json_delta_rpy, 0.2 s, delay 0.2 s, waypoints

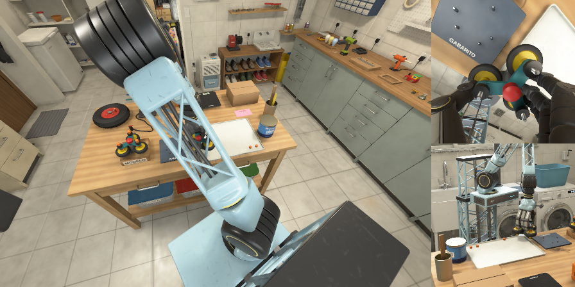R 585 -105 998, 0 -4 -100, 25 -97 4, 80, tips 0 -63 175, 30 58 178, 0 40 179, -30 56 178. Camera 4 160 1713, 54 -37 -76, -56 -83 0

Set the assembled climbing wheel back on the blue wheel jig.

{"arm": {"position": {"x": 39.3, "y": 43.3, "z": 1.1}, "rotation": {"roll": 0.0, "pitch": -0.1, "yaw": 2.5}, "grip": 0.43, "thumb": {"thumb_x": 0.0, "thumb_y": 26.1, "thumb_z": -1.0}, "index": {"index_x": 0.0, "index_y": -15.4, "index_z": -0.4}, "middle": {"middle_x": 0.0, "middle_y": -14.1, "middle_z": -2.5}, "ring": {"ring_x": 0.0, "ring_y": -14.1, "ring_z": -0.4}}}
